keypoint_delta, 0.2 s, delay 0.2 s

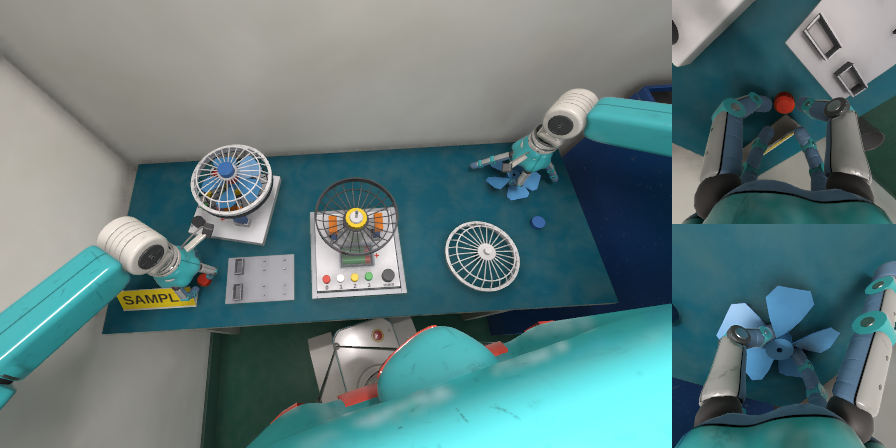R 425 674 404, 0 100 0, 20 0 98, 27, tips 0 -19 123, 96 0 109, 0 21 124, -96 0 108. L -311 646 144, -1 100 0, 100 1 6, 39, tips 0 26 123, 26 0 123, 0 -26 123, -27 0 123. Base. Camera 694, -2 93 38, 100 2 0

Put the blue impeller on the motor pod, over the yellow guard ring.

R500500500504500520495500479t500522487i493500506m500468479r507500505 L500500500504500500495500500t500500500i500500500m500500500r500500500 B500500500
